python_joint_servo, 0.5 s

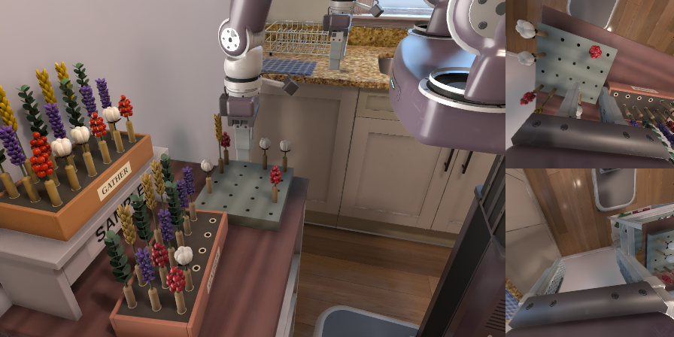R joints 26 2 37 123 0 18 -26, 285 -301 247, 0 0 -100, 0 100 0, 94. L joints -13 30 35 96 -1 20 24, 411 111 161, -1 1 -100, -19 98 1, 37. Torso joints 914. Base. Camera 196 694 511, 27 -80 -54, -95 -32 -1
right.servo_j([0.461, 0.034, 0.642, 2.146, -0.003, 0.320, -0.458])
right.gripper.move(0.094)
left.servo_j([-0.221, 0.529, 0.604, 1.675, -0.012, 0.343, 0.422])
left.gripper.move(0.037)
torso.move(0.914)
base.move(0.000, 0.000, 0.000)

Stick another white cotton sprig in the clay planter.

right.servo_j([0.461, 0.034, 0.642, 2.146, 0.000, 0.320, -0.461])
left.servo_j([-0.503, 0.656, 0.542, 1.521, -0.003, 0.435, 0.695])
